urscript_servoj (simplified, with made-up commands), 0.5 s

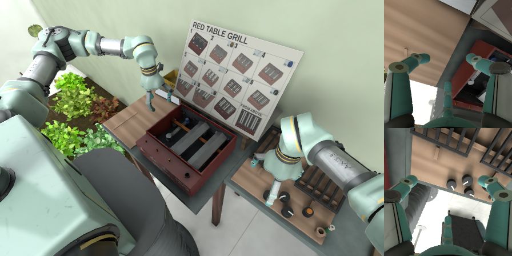R joints 103 49 -113 107 -112 89 -50, 478 -270 101, 0 0 -100, -18 -98 0, 127, tips 0 -72 146, 62 36 146, -62 36 147. L joints 99 50 -104 104 -116 98 -13, 488 277 117, 0 0 -100, 81 -59 0, 80, tips 0 48 147, 41 -24 146, -41 -24 146. Torso joints 397. Base. Camera 147 -286 676, 44 47 -77, 67 -74 -7
right: servoj([1.7967, 0.8584, -1.9745, 1.8660, -1.9558, 1.5526, -0.8747])
right: rq_move(26)
right: set_thumb([0.000, -0.072, 0.146])
right: set_index([0.062, 0.036, 0.146])
right: set_middle([-0.062, 0.036, 0.147])
left: servoj([1.7266, 0.8745, -1.8202, 1.8216, -2.0323, 1.7071, -0.2245])
left: rq_move(112)
left: set_thumb([0.000, 0.048, 0.147])
left: set_index([0.041, -0.024, 0.146])
left: set_middle([-0.041, -0.024, 0.146])
set_torso([0.397])
set_base([0.000, 0.000, 0.0000])

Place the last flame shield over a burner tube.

right: set_middle([-0.062, 0.036, 0.146])
left: servoj([1.5900, 0.7680, -1.7828, 1.2326, -1.9984, 1.6571, -0.0818])
left: rq_move(111)
left: set_thumb([0.000, 0.049, 0.147])
left: set_index([0.042, -0.024, 0.146])
set_base([0.000, 0.000, 0.0001])
